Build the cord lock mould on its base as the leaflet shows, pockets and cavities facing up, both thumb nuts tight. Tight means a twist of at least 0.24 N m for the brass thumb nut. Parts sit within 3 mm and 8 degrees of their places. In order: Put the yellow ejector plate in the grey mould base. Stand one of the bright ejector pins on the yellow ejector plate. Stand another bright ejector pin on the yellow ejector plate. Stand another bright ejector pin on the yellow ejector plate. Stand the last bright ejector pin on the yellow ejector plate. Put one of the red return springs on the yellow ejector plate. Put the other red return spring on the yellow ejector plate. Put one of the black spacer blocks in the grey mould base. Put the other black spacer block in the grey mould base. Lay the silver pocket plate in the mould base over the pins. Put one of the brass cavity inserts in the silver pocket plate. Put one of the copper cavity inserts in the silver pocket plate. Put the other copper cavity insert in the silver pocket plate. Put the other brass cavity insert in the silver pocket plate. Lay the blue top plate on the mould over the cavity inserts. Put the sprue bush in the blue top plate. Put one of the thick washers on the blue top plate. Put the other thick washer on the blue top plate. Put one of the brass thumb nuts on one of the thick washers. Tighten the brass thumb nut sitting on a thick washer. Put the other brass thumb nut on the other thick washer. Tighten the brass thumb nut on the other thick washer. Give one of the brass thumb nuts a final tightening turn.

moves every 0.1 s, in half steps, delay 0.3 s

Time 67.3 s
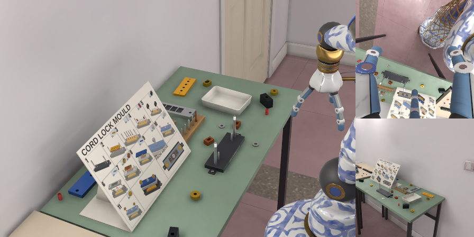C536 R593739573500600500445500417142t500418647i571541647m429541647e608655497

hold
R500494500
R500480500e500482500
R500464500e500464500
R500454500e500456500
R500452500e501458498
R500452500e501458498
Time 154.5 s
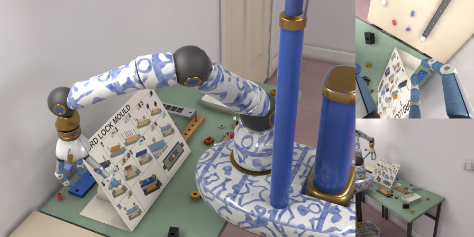C536 R416750521501600502411500546096t500381620i522512647m479513647e497663519

R443586569e438566530
R449578584e442560541
R457570596t500500501e449550552
R464564604e454546558
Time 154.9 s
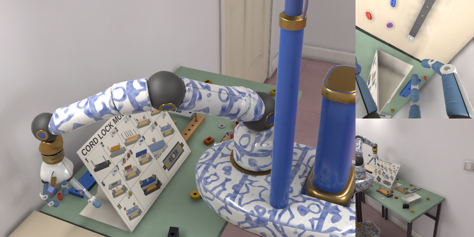C536 R401772529501600501411500546096t500381621i522512647m479513647e477683521

R470556609499502502500e459546562
R475546603t500499498e467542561
R481538589t500498498e474536556
R485528570t500498498e481530544
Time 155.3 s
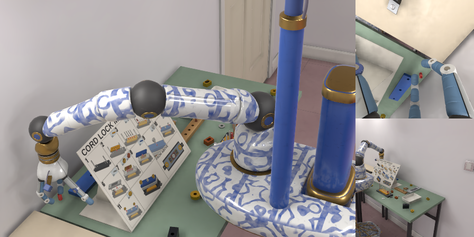C536 R393785547501600501411500546096t500382622i522512647m479513647e469692530

R490518551t500498498
R495510529t500500499
R497504513
Rt500498498
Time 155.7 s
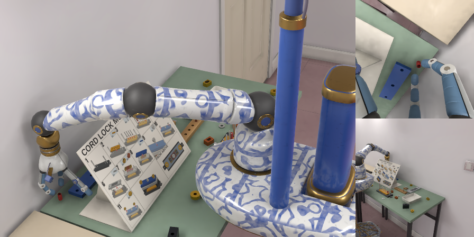C536 R390792565501600500411501546096t500382621i522512647m479513647e463700542

Rt500498498
hold
Rt500498498
Rt500498498
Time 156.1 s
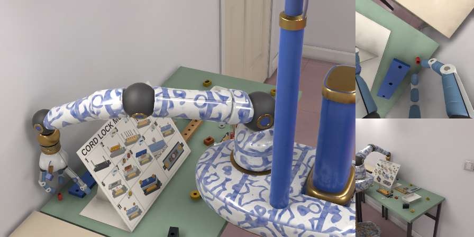C536 R389793567500600500411500546095t500383623i522512647m479513647e462702544

hold
Rt500499499
Rt500499498
R498506499
R498514496
R497524495t500498498
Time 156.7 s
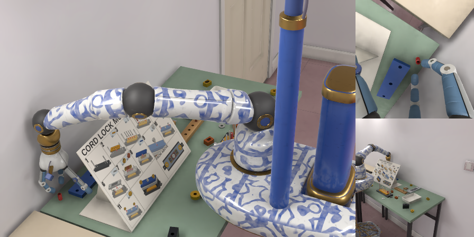C536 R389793567500600500411500546096t500382621i522512647m479513647e462702544

R498530496t500498498
R500530497
R500526497t500500499
R498518499t500499499
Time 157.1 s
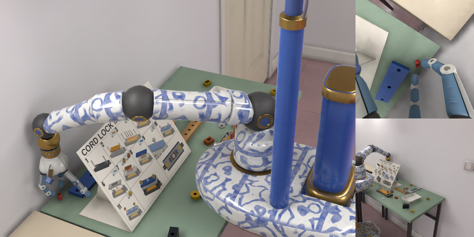C536 R389797566500600500411500546095t500382622i522512647m479513647e461704544

R500510500t500498498
Rt500498498
Rt500499499
hold
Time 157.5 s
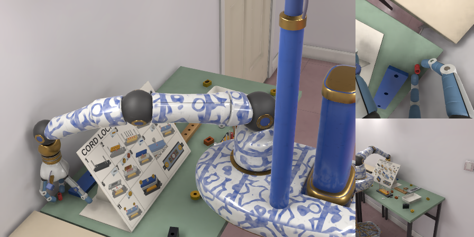C536 R388802566500600500411500546095t500383623i522512647m479513647e461708545

hold
hold
Ri497498501m503498501
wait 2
Ri497499500m503498500
Ri497499500m503498500
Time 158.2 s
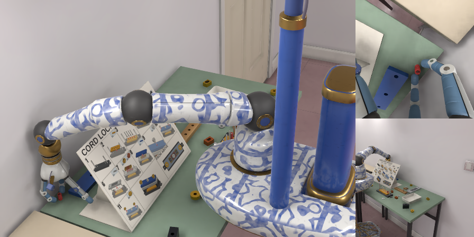C536 R388802566500600500411500546095t500381621i521512648m479512647e461708545

Ri497498500m503498500
Ri497498500m503498500
Ri497498500m503498500
Ri497498500m503498500
Ri496498500m503498500
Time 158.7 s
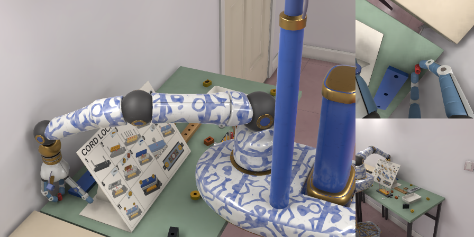C536 R388802566500600500411500546089t500381621i517510648m483510648e461708545

Ri496498499m503498500
Ri496498499m503499500
R500498500i495498499m504499500
R502492497500502500500m504500500
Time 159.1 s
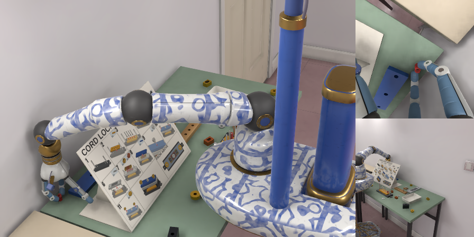C536 R388802566500600500411500546084t500381621i513507649m486507648e461708545

R503482490500504500500m505501500
R507472472500508500500m507501499
R511464450500514500500
R520462426500518500500
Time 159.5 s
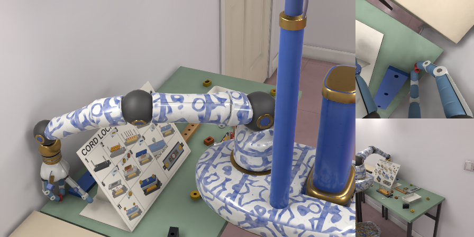C536 R389801566500600500412500547082t500381621i512507649m487507649e461706544

R524462405500520500500
R529466396498522499500e534468428
R534468389498522499500e537470427
R535472388500522500500
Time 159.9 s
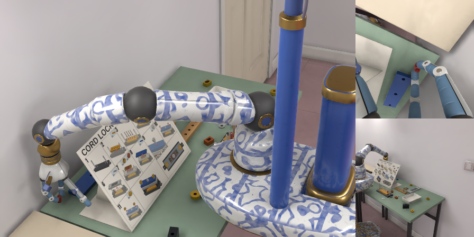C536 R391795556500600500416500555082t500381621i513506649m488508650e464700537

R538472387500524500500
R543474391500526497500
R549474393500528497500
R554472400500532500500
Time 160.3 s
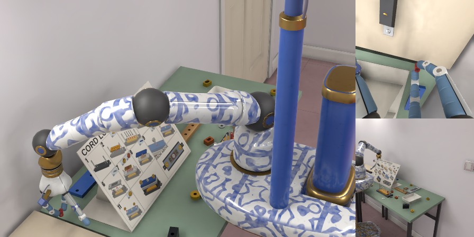C536 R399787529499600500428499570082t500381621i513506649m488508650e475691518

R560470408500536500500e560474443
R571466426498542499500e568468449
R582464445498546499500
R589464481498550499500
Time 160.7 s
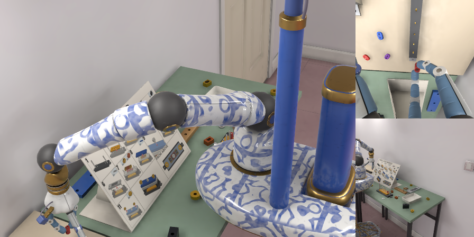C536 R408783509500600500443500582082t500381621i513506649m488508650e483687509

R590466515501550498500
R583468550501546498500
R576472575501542498500
R568478592500536497500e543448523
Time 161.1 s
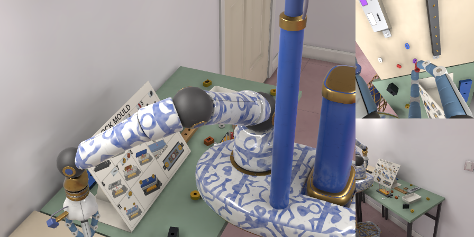C536 R427774498499600499477500597082t500381621i513506649m488508650e503674500

R559482600500532497500
R552484608501528498500
R548486614501526498500
R545490617502524497500e507470539
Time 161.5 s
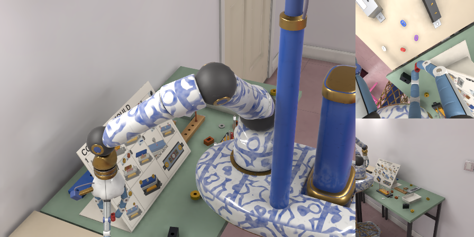C536 R443769514499600499507501600082t500381621i513506649m488508650e513662506

R541492616504522498500e500478536
R538496614503522500500e494480536
R536500610501522498500e486484537
R528506594501520498500e479492529
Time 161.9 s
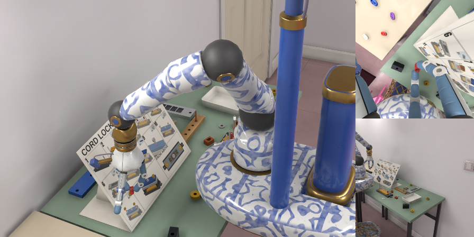C536 R452766535500600499524501597082t500381621i513506649m488508650e515656513

R520510575503516500500
R514512547503512500500
R507512526503508500500
R503508510501504498500
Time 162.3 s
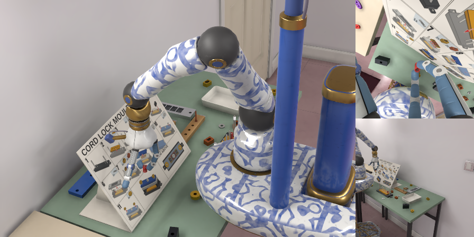C536 R460767556500600499540501592082t500381621i513506649m488508650e513652521

R500502503
hold
hold
hold
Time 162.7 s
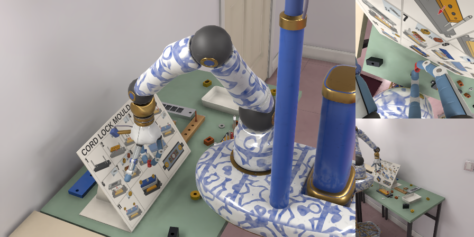C536 R462769563500600500546500589082t500381621i513506649m488508650e509653523

B498496500
B495490500
B491482500
B487475500
B484469499
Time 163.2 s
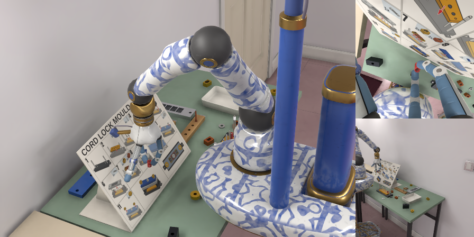C536 R462769563500600500546500589082t500381621i513506649m488508650e510653523

B481463499
B480459500
B478456500
B477454499
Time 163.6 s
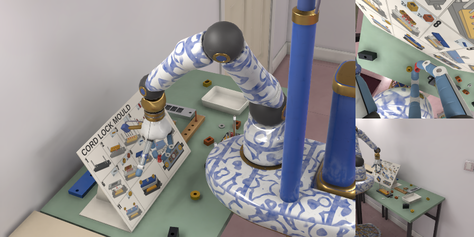C536 R472769570500600500546500589082t500381621i513506649m488508650e519653530

B476453499
B477454500
B478457500
B479460499
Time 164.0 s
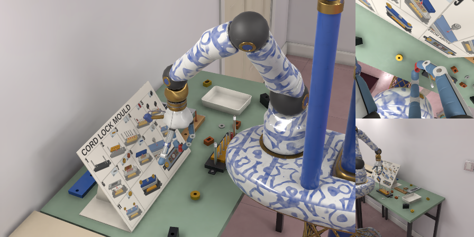C536 R488769582500600500546500589082t500381621i513506649m488508650e535653542

B481464499
B485469500
B488475500
B491483500
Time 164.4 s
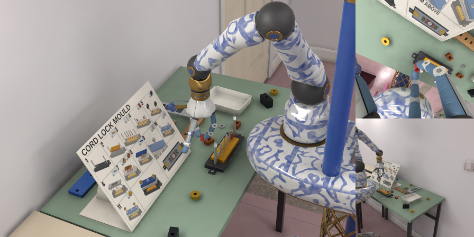C536 R506769595500600500546500589082t500381621i513506649m488508650e553653555

B495490500
hold
hold
hold
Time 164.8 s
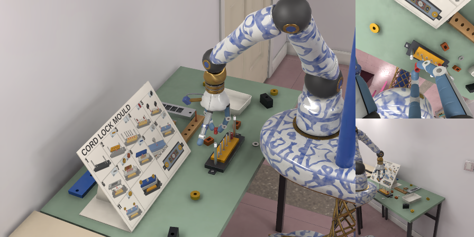C536 R517769603500600500546500589082t500381621i513506649m488508650e563653562

hold
hold
hold
R500498500
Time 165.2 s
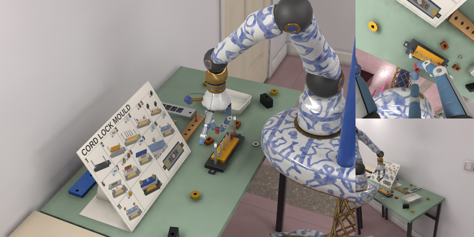C536 R517769603500600500546500589082t500381621i513506649m488508650e563653563

R502502501
R502524501
R503548500
R502560501
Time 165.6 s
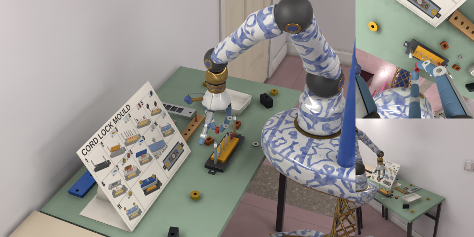C536 R517769603500600500546500589082t500381621i513506649m488508650e564653563

R502558501
R503546500
R503526500
R503512500
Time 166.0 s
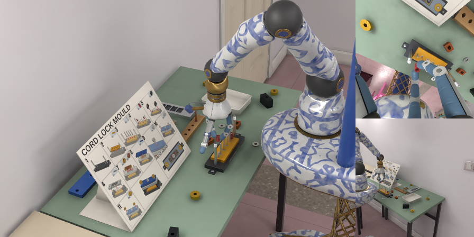C536 R517781603501600500546500589082t500381621i513506649m488508650e555658563

hold
hold
R499498502
hold
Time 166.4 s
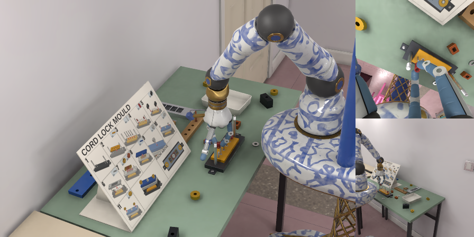C536 R518784603500600500546500589082t500381621i513506649m488508650e552659563

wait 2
R502508504496500505500
R501514508494500508500
R501516511492500507500
R502516507493500505500
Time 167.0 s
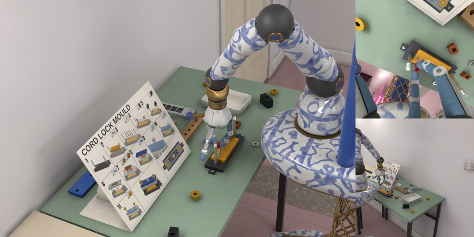C536 R517785603499600499546501589082t500381621i513506649m488508650e552659565

R500512503
R500508500
R500504500
R500502500
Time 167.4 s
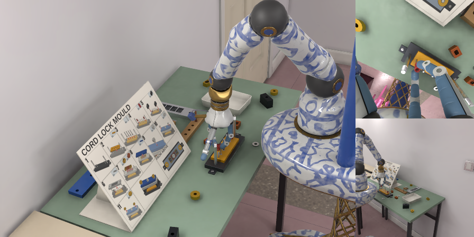C536 R518788605495600495546507588082t500381621i513506649m488508650e549658570

R500504500
R500508500
R500508500
R500506500
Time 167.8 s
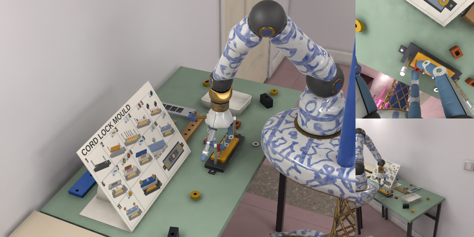C536 R518789604495600495546507588082t500381621i513506649m488508650e548659570

hold
hold
hold
R500512500
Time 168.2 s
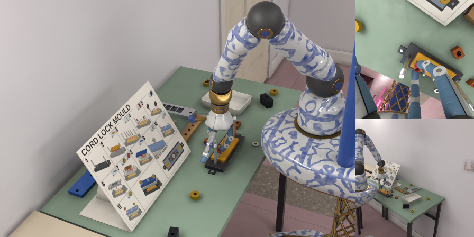C536 R518791604495600495546507588082t500381621i513506649m488508650e547660571

R500524500
R499522502
R499514502
R502508501
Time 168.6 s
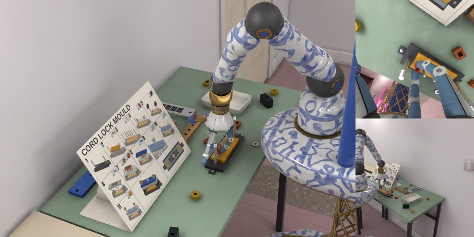C536 R518793604495600495546507588082t500381621i513506649m488508650e545662571

R502506501e495506496
hold
R500502500
hold
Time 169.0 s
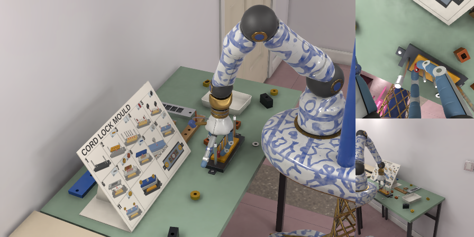C536 R518795605495600495546507588082t500381621i513506649m488508650e543663572

hold
Rt500499499i503502500m497502500
hold
Ri503502500m497502500
Rt500501501i503502500m497502500
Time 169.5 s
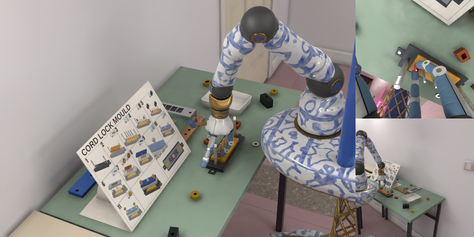C536 R518796605495600495546507588082t500381621i513505649m488508650e543663571

Ri503503500m497501500
Rm497501500
Rt500499499i502503499m497501499
Ri503503500m497501500
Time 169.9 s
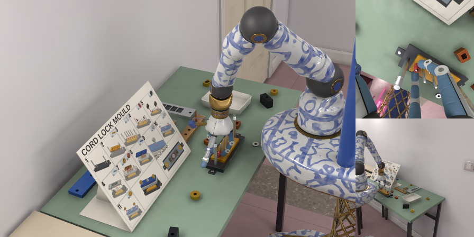C536 R518796605495600495546507588087t500381620i516507649m485510650e543663571

Ri503502499m497502499
Rt500500501i503502499m497502499
Ri503502499m497502499
Ri503502499m497502499
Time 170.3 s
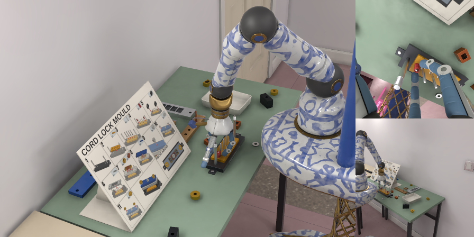C536 R518796605495600495546507588092t500381620i519510648m482511649e543663571

R500498500t500501500i503502499m497502499
R500488500t500501501i504502500m497502499
R500476500500498500500t500501501i505503501m496502500
R500456503500494500500t500501501i505503501m496502500
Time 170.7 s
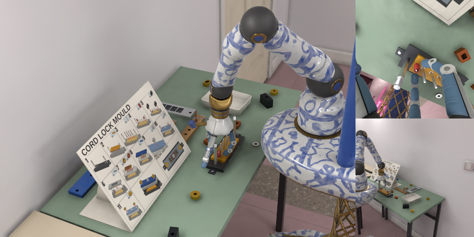C536 R518796605495600495546507588096t500383623i523513647m478513648e543663571

R501436511500488500500t500501500i505503500m495502500
R507428533500472500500t500499499i504503500m495502500
R510432559500454500500t500498499i504503500m495503500
R515446581501446498500t500498499i505503500m495503500
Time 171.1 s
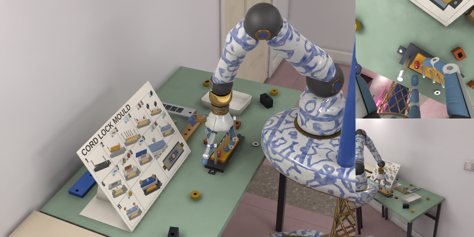C536 R518789605495600495543507590101t500386625i528516648m474515647e550657571

R522458591503442500500t500497497i505503500m495503500e509482550
R528468598503440500500t500496496i505503500m495503500
R530476597504440498500t500497497i505503500m495503500
R536484597504442498500i505503500m495503500
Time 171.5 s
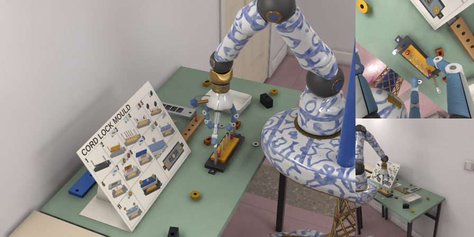C536 R520777616497600493516507598109t500385625i532519648m469518647e555652579

R538492594504440498500i505503500m495503500
R542498592503440500500i505502499m495503499
R547502590503440500500i505502499m495503499
R550506585503438500500m496503499e497508556
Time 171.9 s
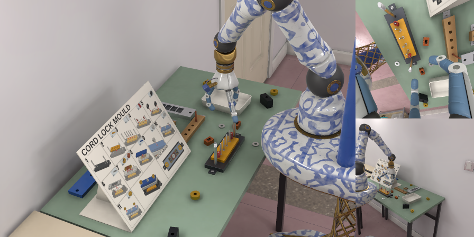C536 R527771636500600494472506596120t500382622i538522648m463521647e555649591

R553512582503438500500t500501501m497502500e497510556
R554516580504438501500i501501500e500510561
R560520580504438501500
R562524574503438500500
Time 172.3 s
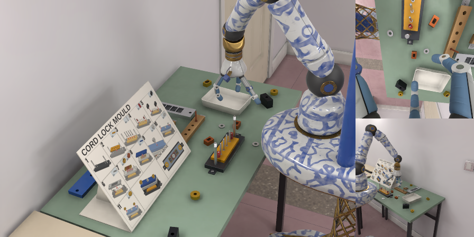C536 R537771655502600495432505574128t500383622i543524647m458524647e555650605

R561526571502438501500
R567530567502438501500
R571534566503436502500
R568538559503440502500
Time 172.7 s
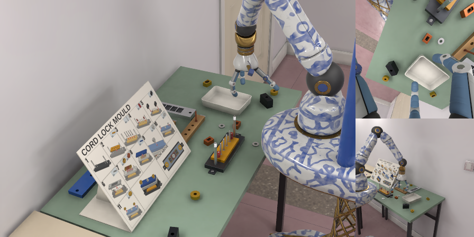C536 R551776674503600498405503530129t500383623i544525647m456525647e557654623

R568538553502444501500
R562536544502454501500
R553530534502464501500
R537522521502476501500
